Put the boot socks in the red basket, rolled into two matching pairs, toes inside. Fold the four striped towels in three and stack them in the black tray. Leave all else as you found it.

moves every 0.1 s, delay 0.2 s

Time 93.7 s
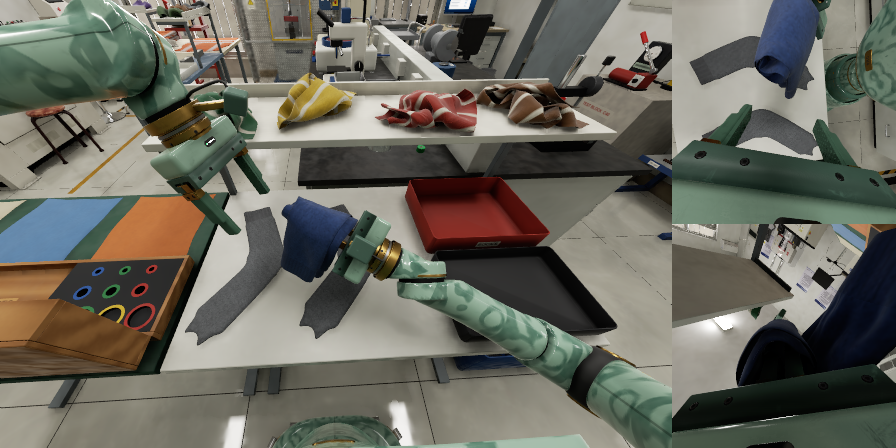C547 R488571313413472540452561437005e598602258 L466567312536593491473501404086e388520275 E497548

R500499499468490514500
R500500499468490514500e497504495
R500500499468489515500e498503497
R500500500468489515500
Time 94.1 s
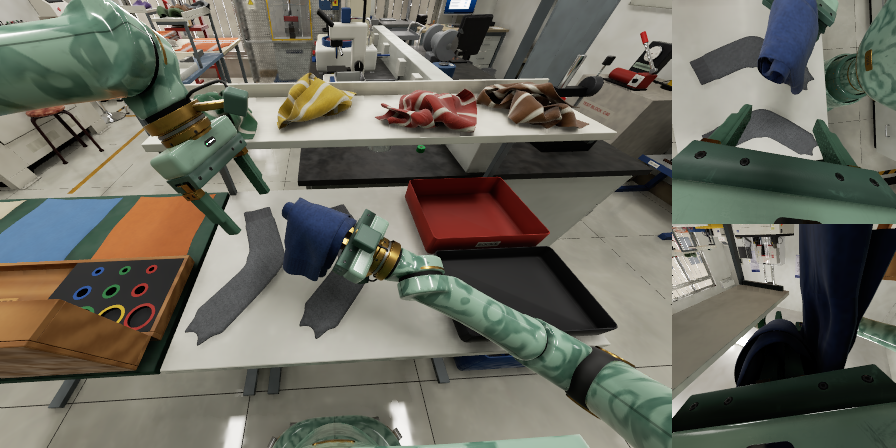C547 R488571313413472540455515412005e598603258 L466567312536593491473501404086e387520275 E497548

R500500500468489514500e495506494
R500498499468489515500e501498501
R500499499468489515500e509488511
R501500500468489514500
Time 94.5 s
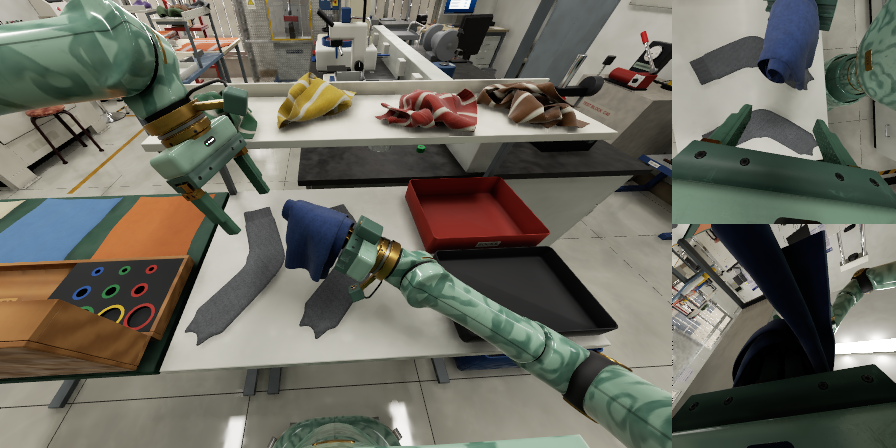C547 R488571313412472539472464411005e596604256 L466567312536593490473501404086e387520275 E497548

R501501501468489514500
R500499499468489514500
R500499499468489514500
R500500500468489514500
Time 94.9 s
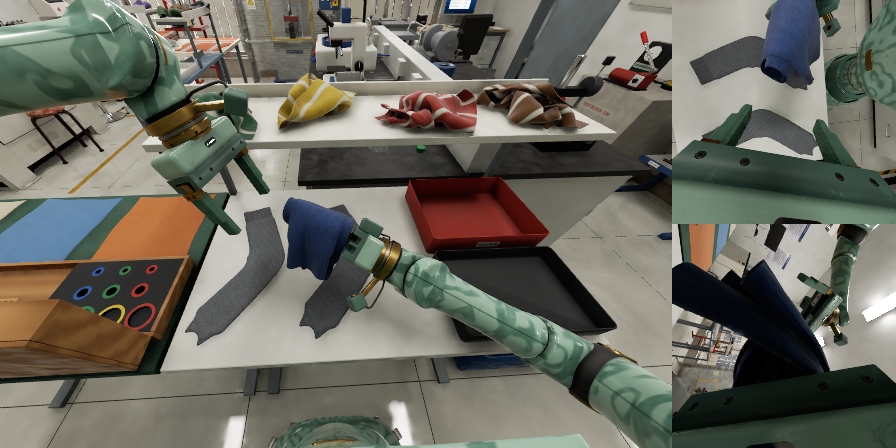C547 R488571313412471539496424436005e598602258 L466567312536593490473501404086e387520275 E497548

R500500500468489515500
R500499499468490515500
R500499499470490513500
R500500499481493508500
